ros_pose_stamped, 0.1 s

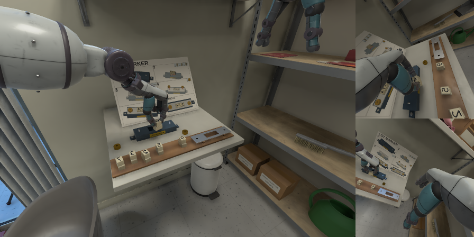R 593 -407 371, 0 0 -100, 100 0 0, 119, tips 21 -14 152, 30 130 154, 6 130 155. L 772 -98 91, -2 1 -100, -51 86 2, 7, tips 21 -40 153, 24 -79 154, 9 -56 78. Camera 266 -26 397, 82 -26 -51, -30 -96 0
right_pose: {position: {x: 0.5930, y: -0.4067, z: 0.3712}, orientation: {x: 0.708, y: 0.707, z: 0.000, w: 0.000}}
right_gripper: {position: 0.1190}
right_thumb: {thumb_x: 0.0213, thumb_y: -0.0136, thumb_z: 0.1519}
right_index: {index_x: 0.0299, index_y: 0.1296, index_z: 0.1536}
right_middle: {middle_x: 0.0057, middle_y: 0.1302, middle_z: 0.1545}
left_pose: {position: {x: 0.7720, y: -0.0984, z: 0.0912}, orientation: {x: 0.267, y: -0.964, z: -0.006, w: 0.008}}
left_gripper: {position: 0.0075}
left_thumb: {thumb_x: 0.0214, thumb_y: -0.0395, thumb_z: 0.1528}
left_index: {index_x: 0.0237, index_y: -0.0788, index_z: 0.1544}
left_middle: {middle_x: 0.0087, middle_y: -0.0560, middle_z: 0.0785}

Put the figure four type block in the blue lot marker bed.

right_pose: {position: {x: 0.5933, y: -0.4070, z: 0.3713}, orientation: {x: 0.707, y: 0.707, z: 0.000, w: 0.000}}
left_pose: {position: {x: 0.7843, y: -0.0926, z: 0.0903}, orientation: {x: 0.411, y: -0.912, z: -0.004, w: 0.004}}
left_gripper: {position: 0.0000}
left_thumb: {thumb_x: 0.0225, thumb_y: -0.0499, thumb_z: 0.1500}
left_index: {index_x: 0.0251, index_y: -0.0689, index_z: 0.1519}
left_middle: {middle_x: 0.0087, middle_y: -0.0560, middle_z: 0.0784}
